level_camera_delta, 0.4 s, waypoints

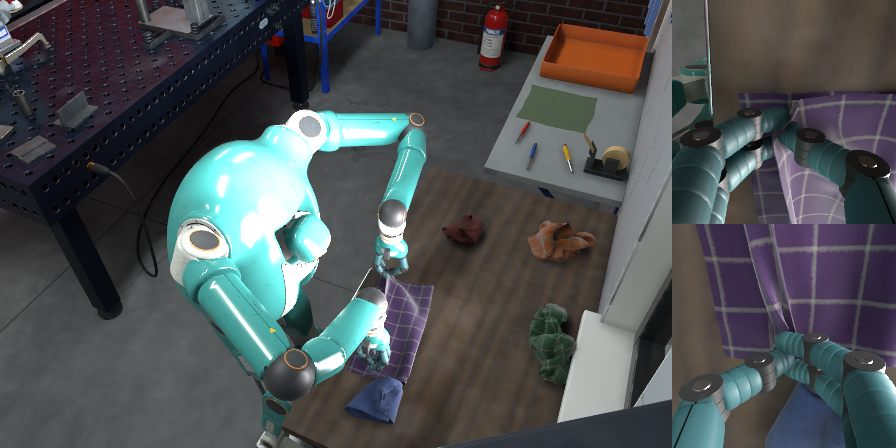R 33 1258 789, 0 100 0, 94 0 -33, 0, tips 0 -1 141, 12 2 143, -12 6 145. L 100 1253 1072, 0 100 0, 93 0 -38, 0, tips 0 4 142, 12 -4 144, -12 -5 145. Base. Camera 2078, -3 70 71, 100 4 0

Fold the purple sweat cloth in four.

R493511504500498500500t500513493i500490495m500485493 L488513505500493500500t500483491i500512494m500514493 B500500500
